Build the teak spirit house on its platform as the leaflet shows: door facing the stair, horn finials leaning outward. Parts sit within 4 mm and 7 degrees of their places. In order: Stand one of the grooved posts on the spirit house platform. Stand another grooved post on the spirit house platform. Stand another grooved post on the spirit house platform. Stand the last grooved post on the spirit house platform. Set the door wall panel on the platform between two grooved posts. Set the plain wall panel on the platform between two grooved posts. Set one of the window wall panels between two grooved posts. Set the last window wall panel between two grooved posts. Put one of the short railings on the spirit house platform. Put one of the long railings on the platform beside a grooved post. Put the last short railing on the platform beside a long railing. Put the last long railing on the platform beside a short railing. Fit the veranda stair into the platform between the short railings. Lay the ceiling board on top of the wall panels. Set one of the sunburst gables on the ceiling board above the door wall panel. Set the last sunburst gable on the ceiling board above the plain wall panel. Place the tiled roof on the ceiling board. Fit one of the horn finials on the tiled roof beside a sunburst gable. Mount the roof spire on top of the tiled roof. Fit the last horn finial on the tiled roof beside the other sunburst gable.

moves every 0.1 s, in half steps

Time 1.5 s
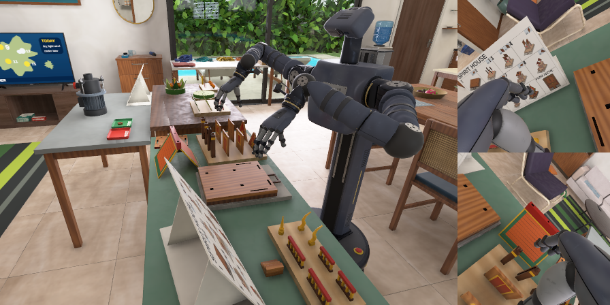C526 R503591560500600500415500447096t515488623i521606624m504606625r487607622l472604602e546538651 L536593450500600500585500553096t515512623i521394624m504394625r487393622l472396602e617570414

hold
R500496500 L500496500
R500486500e500486500 L500486500e500486500
R500472500e500472500 L500472500e500472500
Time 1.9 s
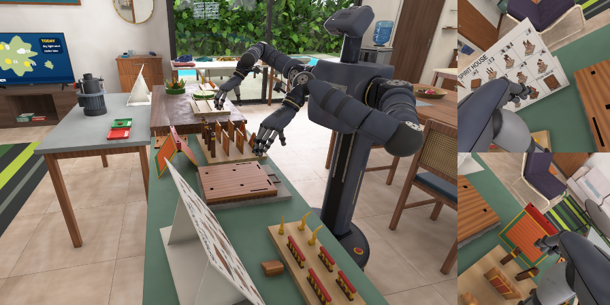C526 R503589560500600500415500447096t515488623i521606624m504606625r487607622l472604602e546537651 L535591449500600500585500553096t515512623i521394624m504394625r487393622l472396602e617569414

R500460500e500460500 L500458500e500460500
R503450501e502454499 L502450499e498454501
R500450500e502454499 L500450500e498454501
R500456500e500458500 L500456500e498458501
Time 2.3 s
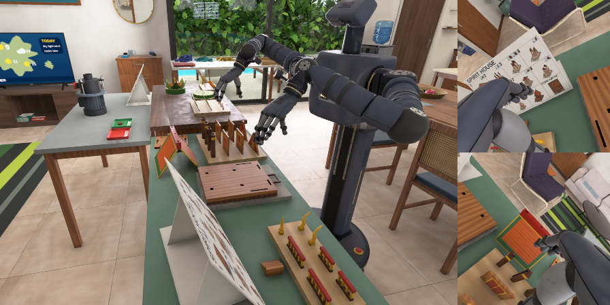C526 R503580560500600500415500447096t515488623i521606624m504606625r487607622l472604602e546528651 L536581449500600500585500553096t515512623i521394624m504394625r487393622l472396602e616559414

R500460500e500460500 L500460500e500460500
R500458500e500460500 L500460500e500460500
R502458499e500460500 L502458499e500460500
R500458500e500460500 L502458499e500460500
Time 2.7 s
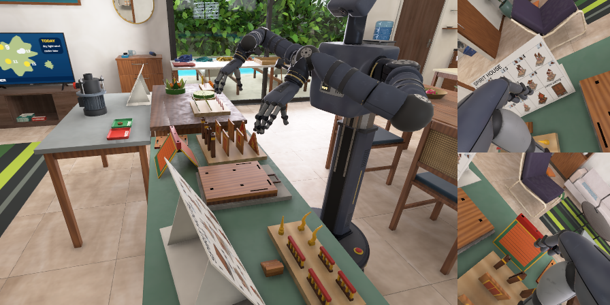C526 R503570560500600500415500447096t515488623i521606624m504606625r487607622l472604602e546519651 L536571449500600500585500553096t515512623i521394624m504394625r487393622l472396602e616551414

R500460500e500460500 L500460500e500460500
R500462500e500460500 L500462500e500460500
R500462500e500460500 L500462500e500460500
R500462500e500462500 L500462500e500462500
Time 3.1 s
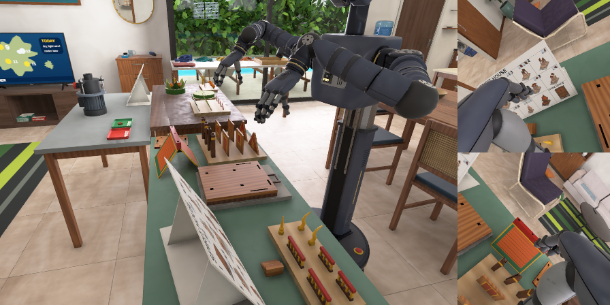C526 R503563560500600500415500447096t515488623i521606624m504606625r487607622l472604602e546510651 L536564449500600500585500553096t515512623i521394624m504394625r487393622l472396602e617542414

R500462500e500462500 L500462500e500462500
R500468500e498466501 L500468500e502464499
R500480500e496474501 L500480500e504472499
hold
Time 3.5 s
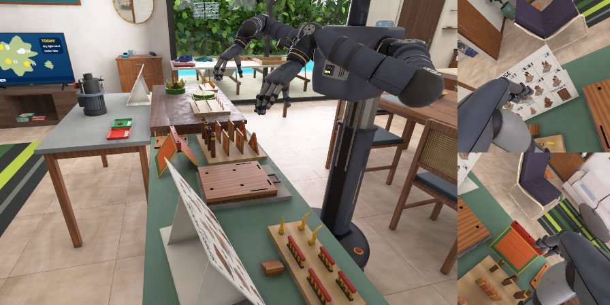C526 R503556560500600500415500447096t515488623i521606624m504606625r487607622l472604602e546503651 L536558449500600500585500553096t515512623i521394624m504394625r487393622l472396602e617535414

hold
hold
hold
hold
B503500500
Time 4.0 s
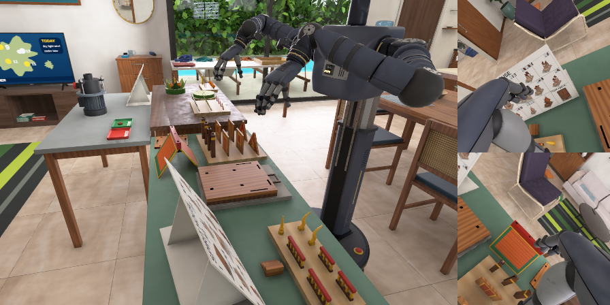C526 R503557560500600500415500447096t515488623i521606624m504606625r487607622l472604602e546503651 L535558449500600500585500553096t515512623i521394624m504394625r487393622l472396602e617535414

B513500500
B526500500
B533500500
B527500500
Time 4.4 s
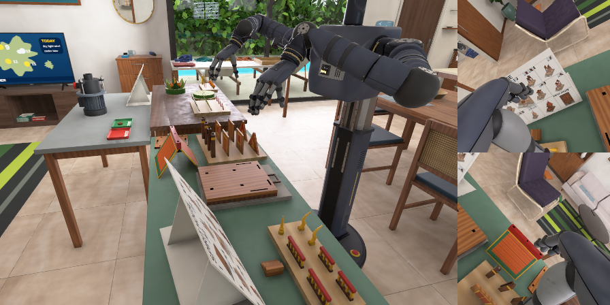C526 R496556556500600500415500447096t515488623i521606624m504606625r487607622l472604602e538503646 L528557445500600500585500553096t515512623i521394624m504394625r487393622l472396602e609535409

B513500500
hold
hold
R519492510
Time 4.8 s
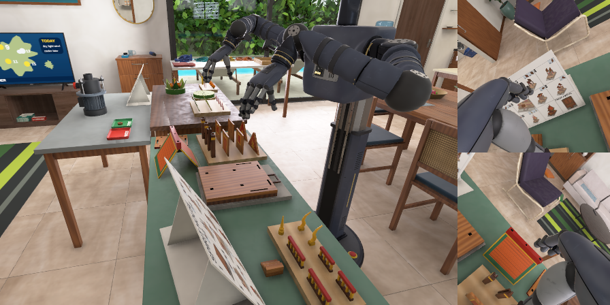C526 R492557553500600500415500447096t515488623i521606624m504606625r487607622l472604602e535504645 L525558443500600500585500553096t515512623i521394624m504394625r487393622l472396602e606535408

hold
hold
hold
hold
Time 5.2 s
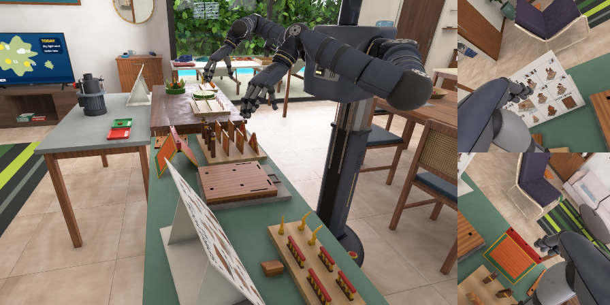C526 R491557553500600500415500447096t515488623i521606624m504606625r487607622l472604602e535503645 L524558442500600500585500553096t515512623i521394624m504394625r487393622l472396602e606535408

hold
hold
hold
Rm500498500
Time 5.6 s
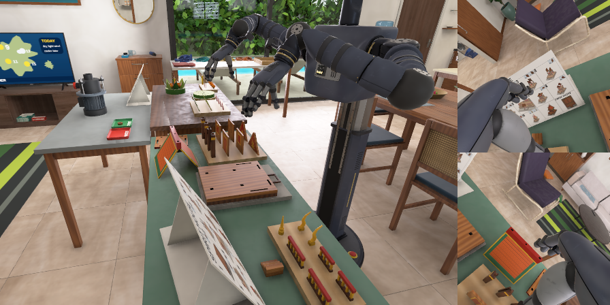C526 R493556554500600500415500447096t515488623i521606624m504606625r487607622l472604602e535503645 L525557443500600500585500553096t515512623i521394624m504394625r487393622l472396602e606535408

Ri498500500m500481499r500489501l500498501
Ri496500500m500456485r500458494l502476507
Ri495500500m502444462r502436467l506446496
Rm502457456r503448447l507438468
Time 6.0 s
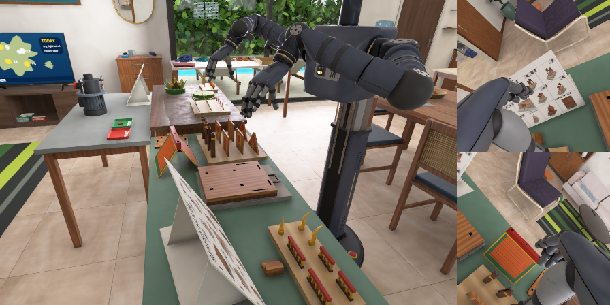C526 R493556554500600500415500447081t515488623i518606624m504563610r488564615l474579609e535503645 L525558443500600500585500553096t515512623i521394624m504394625r487393622l472396602e606535408

Ri498500500m502481468r502475456l504461454
Rl502488462
Rm500499494
Rt500501500i499499500m500500495r500501495l501500494
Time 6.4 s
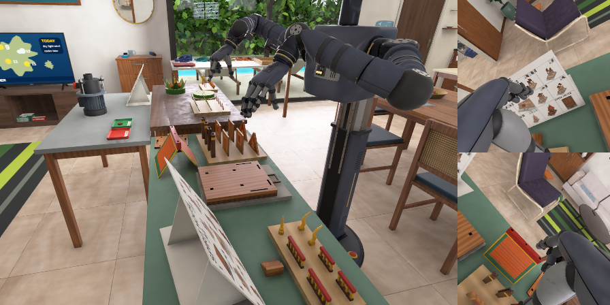C526 R492556553500600500415500447072t515488623i516605624m506543578r490539571l479539562e535503645 L525558443500600500585500553096t515512623i521394624m504394625r487393622l472396602e606535408

R496504506500502500500t500509501i499491501 L505492496
R484510514500504500500t500512501i500489501l500500499 L508480488
R473528520500508500500t500515501i500485501 L515472471
R467552527500512500500t500513500i500487500 L525472452
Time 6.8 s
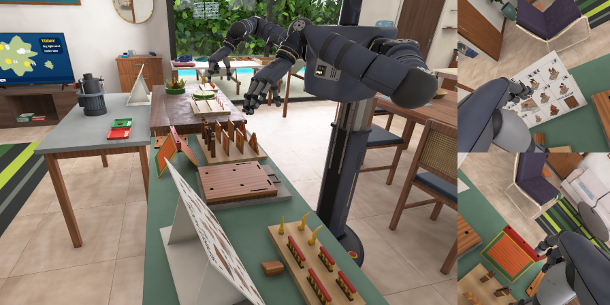C526 R489559556500600500413500450054t515500624i515593625m506544574r490540567l479539560e535507646 L527554440500600500585500553096t515512623i521394624m504394625r487393622l472396602e609533407

R466574530500516500500t500513500i500487500 L538480435
R465586528501518502500t500514500i500488500 L546488423
R469594526501518502500t500513500i500488500 L550496415
R476600522500516500500t500504500i500495500r500500499 L550500415
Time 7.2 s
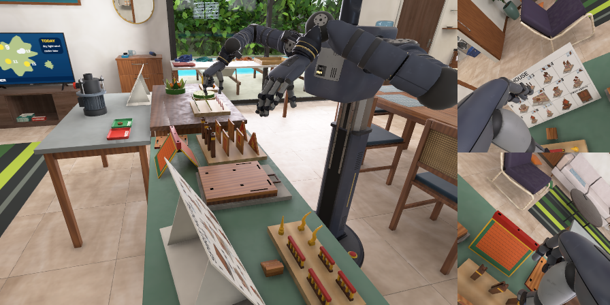C526 R482577562500600500408500461030t515516624i515577625m506544574r490540567l479539560e534516647 L536551425500600500585500553096t515512623i521394624m504394625r487393622l472396602e623533402

R479602518500514500500t501517497i502482497m500500498r500500497l500500498 L548508416
R482602515501514502500t500502500i500497500m501500500r500500499l501500500 L549516418e585494494
R487598511501512502500t500502500m500500501 L544522424e576496497
R494592507501510502500r500500501l500500501 L540528434
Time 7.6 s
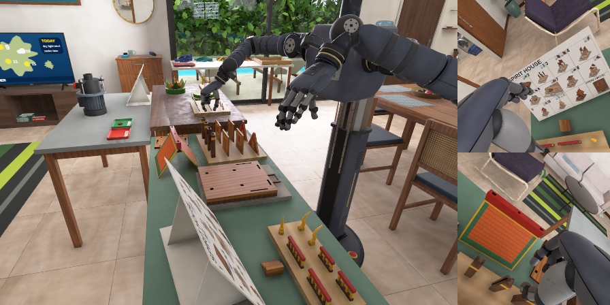C526 R478599565500600500405500470019t515523624i516570625m507543574r490540565l479539559e533532646 L546554407500600500585500553096t515512623i521394624m504394625r487393622l472396602e641532401

R497578503501508502500 L529534451
R496558501 L517532470
R499536503 L506526487
R501514502500500500500 L503512497
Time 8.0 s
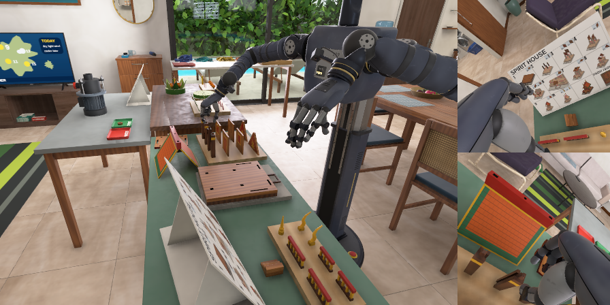C526 R478611566500600500404500474021t515522624i515572625m506543575r490540566l478539560e534544645 L550560400500600500585500553096t515512623i521394624m504394625r487393622l472396602e648534401

hold
R500500500
L500500500
R497512499
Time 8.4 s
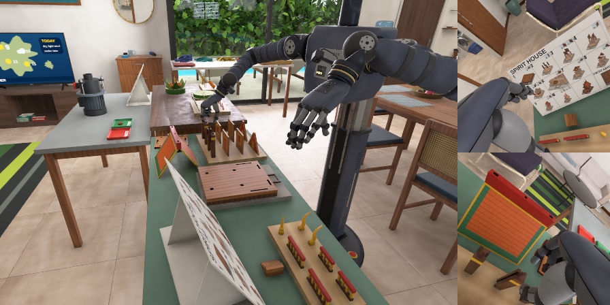C526 R478612566500600500404500474021t515522624i515572625m506543575r490540566l478539560e534544645 L550561400500600500585500553096t515512623i521394624m504394625r487393622l472396602e648534401

R497528499
R500540500
R500544500
R500538500
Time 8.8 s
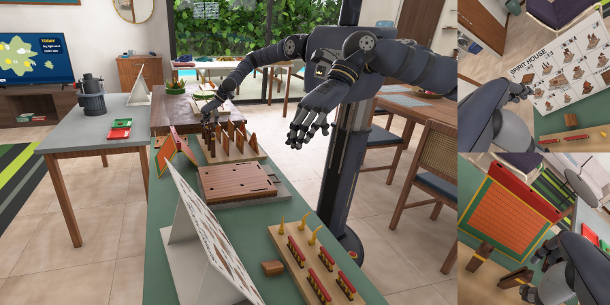C526 R477620566500600500404500474021t515522624i515572625m506543575r490540566l478539560e535550643 L550561400500600500585500553096t515512623i521394624m504394625r487393622l472396602e648534401

R500528500
R500518500
hold
hold
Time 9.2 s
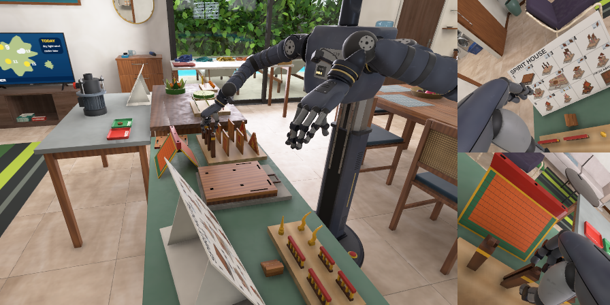C526 R477624566500600500404500474021t515522624i515572625m506543575r490540566l478539560e536554643 L550561400500600500585500553096t515512623i521394624m504394625r487393622l472396602e648534401

hold
Rt500505500i500496500
hold
Ri500495500
Rt500503500i500495500
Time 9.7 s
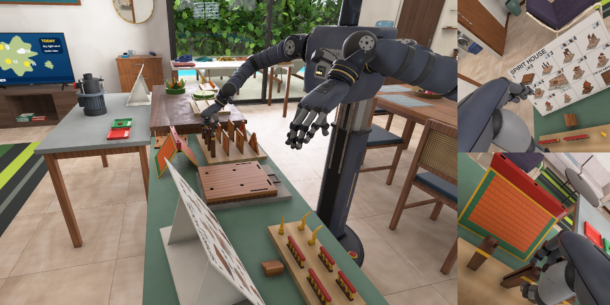C526 R477624566500600500404500474015t515526624i515568625m506543575r490540566l478539560e536554643 L550561400500600500585500553096t515512623i521394624m504394625r487393622l472396602e648534401

Rt500503500i500495500
Rt500503500i500495500
Rt500503500i500495500
Rt499503500i500495500
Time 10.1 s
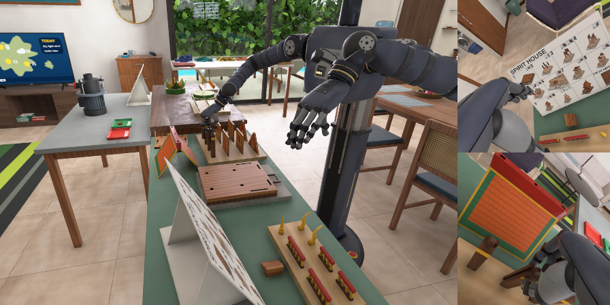C526 R477624566500600500404500474010t515529624i516563626m506543575r490540566l478539560e536554643 L550561400500600500585500553096t515512623i521394624m504394625r487393622l472396602e648534401

Rt499504500i500495500
Rt500503500i500496499m500500499
Rt501509497i501490496m500500497r500500498l501500498
Rt502515495i503484494r500500497
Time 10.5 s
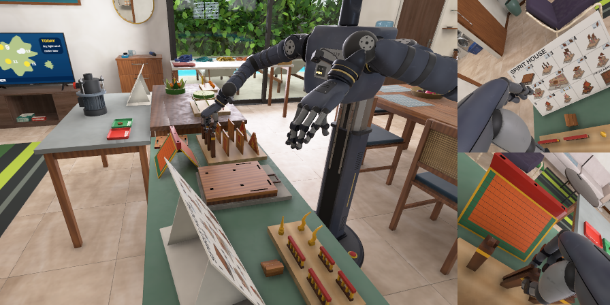C526 R477624566500600500404500474007t515530625i515561626m506544574r490540566l478539559e536554643 L550561400500600500585500553096t515512623i521394624m504394625r487393622l472396602e648534401

R500492500t502517494i503484494m500500497l501501497
R500476500t502517495m500500497r500500497
R500456500m500500497r500500497l501500498
R500440500i502484494m500500497l500500498
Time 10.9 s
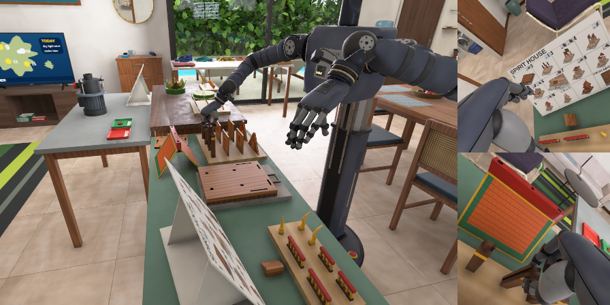C526 R477619566499600500404499474006t515531624i516559625m506544570r490540562l479540556e535550644 L550561400500600500585500553096t515512623i521394624m504394625r487393622l472396602e648534401

R500422500m500500497r500500497l500500498
R500404500
R501392497m500500497r500501497l500501498
R500390496502498499500
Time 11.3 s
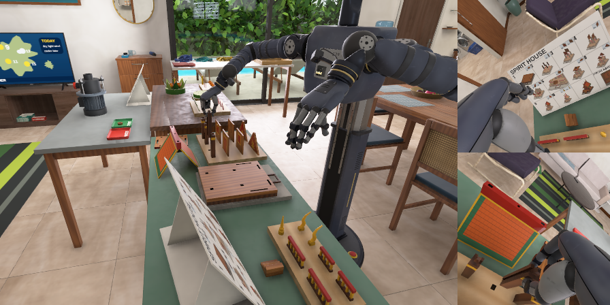C526 R477600566499600500403499474006t515531624i516559625m506544567r490540559l479540554e533536646 L550561400500600500585500553096t515512623i521394624m504394625r487393622l472396602e648534401

R501402480501488497500m500500497r500501498l500501498
R501420457499476498500
R500444442499468498500
R500464438500462500500m500501498r500501499l500501499
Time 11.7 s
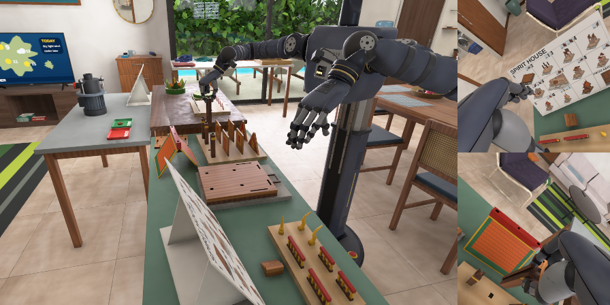C526 R478582558500600500408500460006t515531624i516559625m506544564r490541557l478541552e530540643 L550561400500600500585500553096t515512623i521394624m504394625r487393622l472396602e648534401

R502478435500460500500
R502486435500462500500
R501490434500462500500r499501499
R502496435498462501500
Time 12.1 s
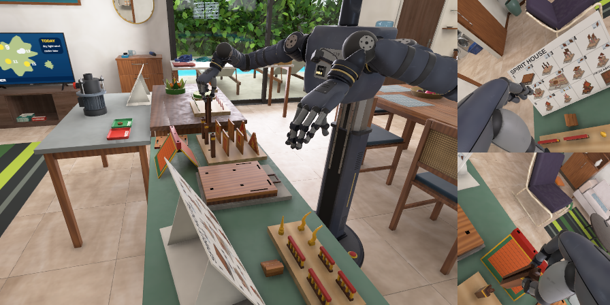C526 R478579544500600501424501435006t515531624i516559625m506545563r490542556l478542551e523553632 L550561400500600500585500553096t515512623i521394624m504394625r487393622l472396602e648534401

R502500435498462501500
R502504435500462500500
R504508435500460500500
R504512435498462501500
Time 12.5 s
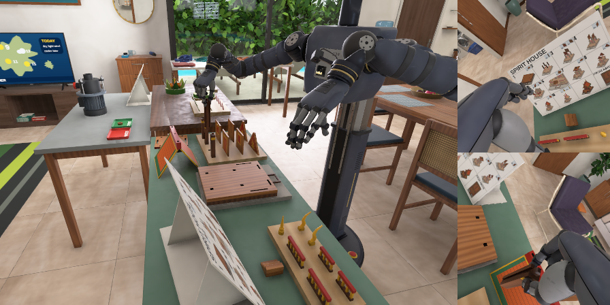C526 R478579530500600501445501416006t515531624i516559625m506545563r489543556l478542551e517560620 L550561400500600500585500553096t515512623i521394624m504394625r487393622l472396602e648534401

R502514435498462501500
R502516437500462500500
R502522437500462500500
R502526437498462501500
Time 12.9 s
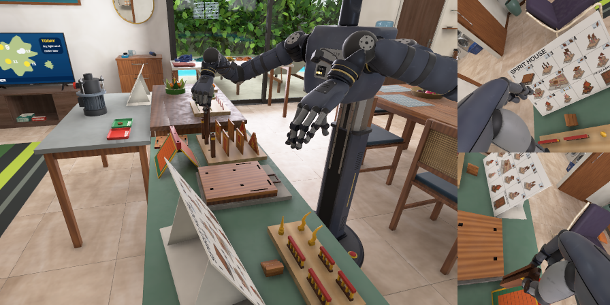C526 R478583517500600500471500404006t515531624i516559625m506545563r489543556l478542551e513564608 L550561400500600500585500553096t515512623i521394624m504394625r487393622l472396602e648534401

R501532440498462501500
R502536442500462500500
R503544444500462500500
R501550446500462500500
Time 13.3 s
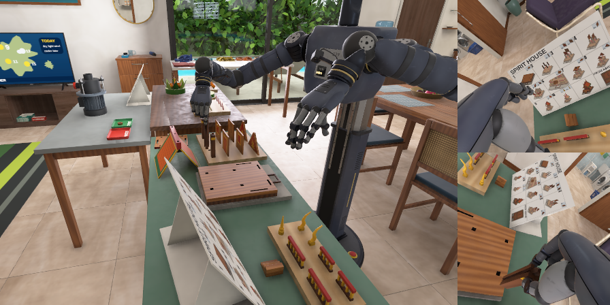C526 R479590505500600500496500400006t515531624i516559625m506545563r489543556l478542551e510567595 L550561400500600500585500553096t515512623i521394624m504394625r487393622l472396602e648534401

R502562452498464501500
R502570461498468501500
R503570473500478500500t503517495i503485495
R501558487500490500500
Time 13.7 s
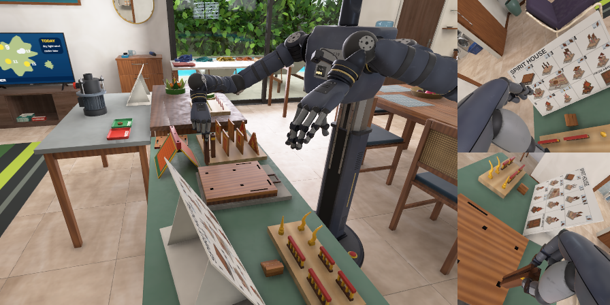C526 R479605495501600500522500402006t515531624i516559625m506545563r489543556l478542551e511571584 L550561400500600500585500553096t515512623i521394624m504394625r487393622l472396602e648534401

R500538496
hold
hold
Rt502515495i502483494
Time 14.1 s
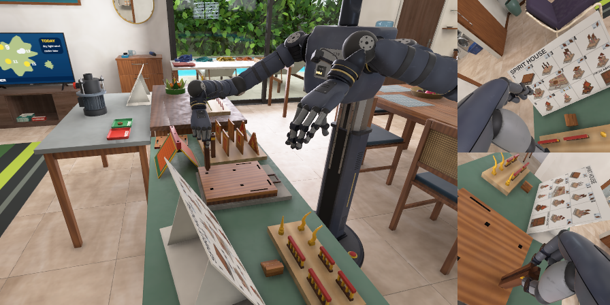C526 R479610495500600500523500403006t516532624i517560626m506545562r489543556l478542551e512572583 L550561400500600500585500553096t515512623i521394624m504394625r487393622l472396602e648534401

R500500500
hold
R500502500498502501500
R500506500497504503500
R499508503497506503500
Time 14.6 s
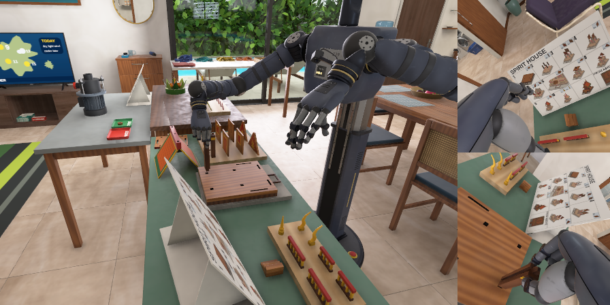C526 R479611494499600499522499402006t516532624i517560626m506545562r489543556l478542551e512573584 L550561400500600500585500553096t515512623i521394624m504394625r487393622l472396602e648534401

R499506503498506501500
R498506501
R500506500
R502506499
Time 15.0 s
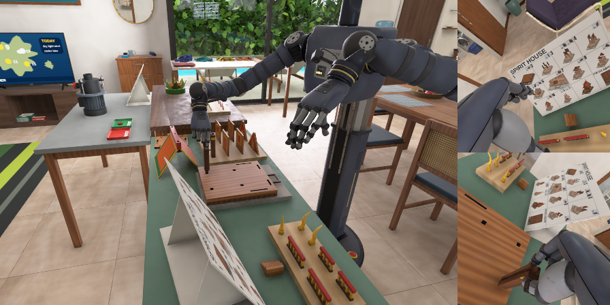C526 R479612495499600498519498402006t516532624i517560626m506545562r489543556l478542551e513574585 L550561400500600500585500553096t515512623i521394624m504394625r487393622l472396602e648534401

R502504499
R500510500
R500512500
R500508500
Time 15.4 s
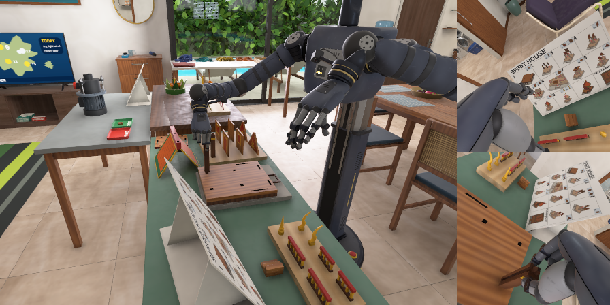C526 R479614494499600498519498402006t516532624i517560626m506545562r489543556l478542551e513574585 L550561400500600500585500553096t515512623i521394624m504394625r487393622l472396602e648534401

R500502500
hold
hold
R500506500
R500512500
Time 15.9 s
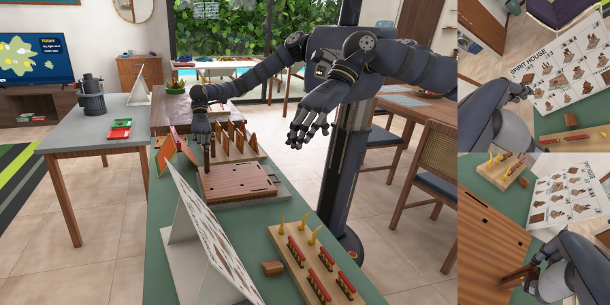C526 R479615494499600498519498402006t516532624i517560626m506545562r489543556l478542551e514575584 L550561400500600500585500553096t515512623i521394624m504394625r487393622l472396602e648534401

R501512502
R500506500t502512497i501487496
R500502500t501504499i500496499
Rt500499500i500501500
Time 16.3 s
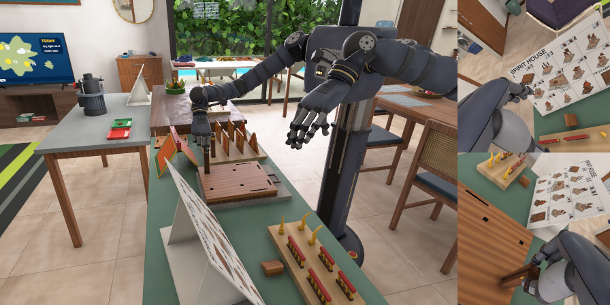C526 R479616494499600498519498402006t516531624i516560626m506545562r489543556l478542551e514575584 L550561400500600500585500553096t515512623i521394624m504394625r487393622l472396602e648534401

Rt500498500i500502500
Rt500497500i500503500
Rt500496500i500504500
Rt500491500i500511500m500499505r500500503l501498503
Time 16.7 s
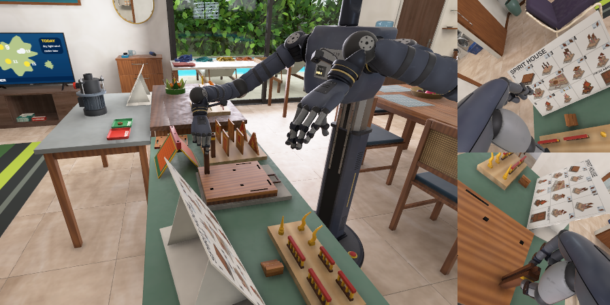C526 R479617494499600498519498402010t516529624i516563626m506545562r489543556l478542551e514575584 L550561400500600500585500553096t515512623i521394624m504394625r487393622l472396602e648534401

Rt499493500i499509499m500499506r500499504l500499503
Rm500500506r500498507l500499504
Rm500500506r500499504l500499502
R500496500m500500505r500500504l501498504
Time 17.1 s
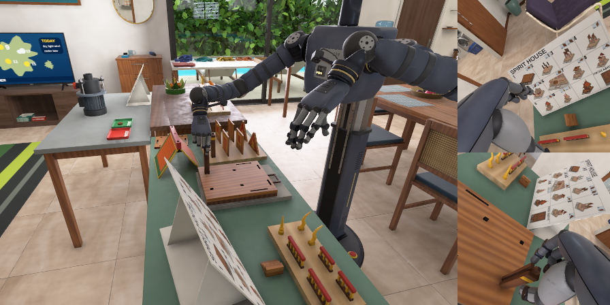C526 R479617494499600498519498402022t515521624i516572625m506544569r490541562l478540555e514575584 L550561400500600500585500553096t515512623i521394624m504394625r487393622l472396602e648534401

R500480500m500499505r500500502
R500460504r500500502l501499503
R501442519r500500502
R503436542r500500502l501500502
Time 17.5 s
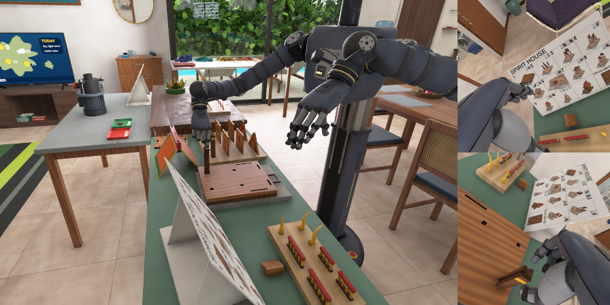C526 R479611495499600498519498402022t515521624i516573625m506543574r490541564l478539558e513573586 L550561400500600500585500553096t515512623i521394624m504394625r487393622l472396602e648534401

R506450573500498500500
R506472598502496499500r500499501
R507490611502494499500
R508498612501494497500
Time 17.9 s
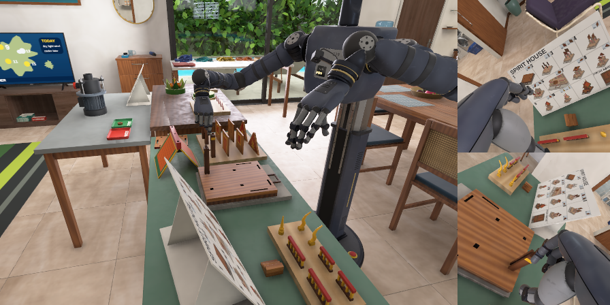C526 R480602512498600499521499402022t515521624i516573625m506543574r490540566l479539560e514570603 L550561400500600500585500553096t515512623i521394624m504394625r487393622l472396602e648534401

R509508612501496497500
R508516608501496497500e533470590
R507526600502496499500
R505534590502496499500
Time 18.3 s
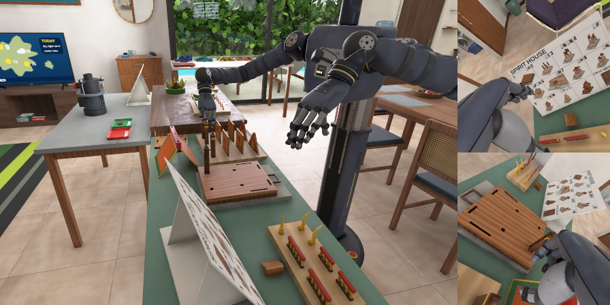C526 R482604535499600499524499403022t515521624i516573625m506543574r490540566l479539560e521564622 L550561400500600500585500553096t515512623i521394624m504394625r487393622l472396602e648533401

R504540563
R502538533
R501524515
R500510504502500499500
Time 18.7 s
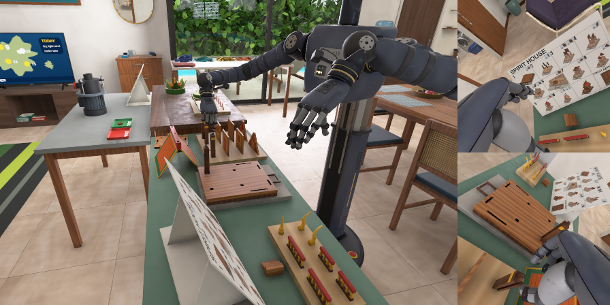C526 R483612547500600499525500403022t515521624i516573625m506543574r490540566l479539560e525563628 L550561400500600500585500553096t515512623i521394624m504394625r487393622l472396602e648534401

hold
hold
R500518500
R500536500
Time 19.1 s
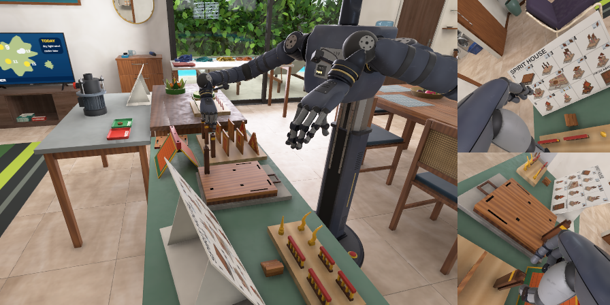C526 R483612547500600500525500403022t515521624i516573625m506543574r490540566l479539560e525563628 L550561400500600500585500553096t515512623i521394624m504394625r487393622l472396602e648534401

R502544499
R500542500
R500534500
R501524502
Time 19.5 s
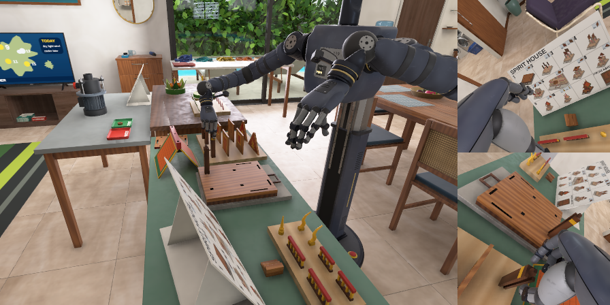C526 R482622547500600500525500403022t515521624i516573625m506543574r490540566l479539560e527567626 L550561400500600500585500553096t515512623i521394624m504394625r487393622l472396602e648534401

R502512499
hold
R500500500
Rt500504500i500497500
Rt500505500
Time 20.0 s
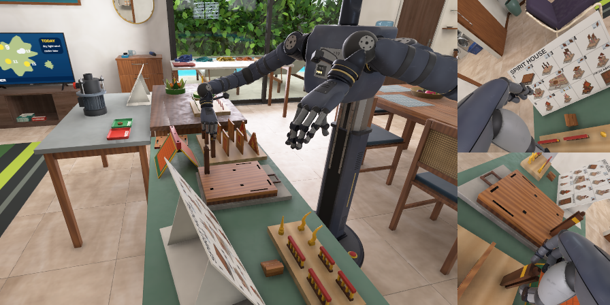C526 R483624547500600500525500403021t515521624i516572625m506543574r490540566l479539560e527567626 L550561400500600500585500553096t515512623i521394624m504394625r487393622l472396602e648534401

hold
R500500500t500504500i500497500
Rt500504500
Ri500497500
